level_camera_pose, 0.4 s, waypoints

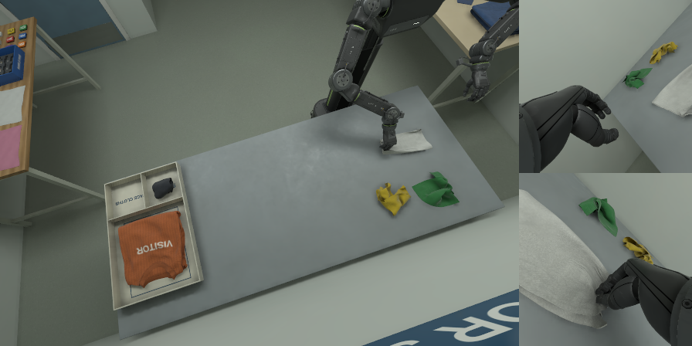R 604 1172 580, 0 100 -2, 24 -2 -97, 0, tips 12 32 105, 19 40 105, 3 42 106, -11 38 102, -23 40 92. L 930 984 733, 1 95 -31, -5 31 95, 26, tips 13 -20 104, 18 -59 105, 3 -59 105, -10 -59 102, -23 -61 92. Base. Camera 1187, -6 93 35, 100 7 0
R651793395500600498524498403000t500500500i500500500m500500500r500500500l500500500 L732746433501595469495531595026t500500500i500500500m500500500r500500500l500500500 B500500500

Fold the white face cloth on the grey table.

R652789395496600497524498403000t504526488i497487494m501493496 L732746433501595469495531595027
